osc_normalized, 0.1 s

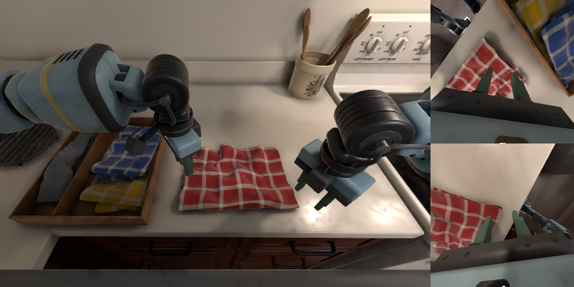R 344 -208 993, 0 0 -100, -83 -55 1, 42. L 418 74 1008, -1 0 -100, 84 55 -1, 40. Base. Head 0 49. Camera 159 0 1373, 66 0 -75, 0 -100 0

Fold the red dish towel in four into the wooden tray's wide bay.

[0.013, -0.012, 0.000, 0.001, -0.001, 0.111, 0.23, 0.070, -0.006, 0.006, 0.000, 0.003, 0.110, 0.20, 0.000, 0.000, 0.000, 0.000, 0.000]
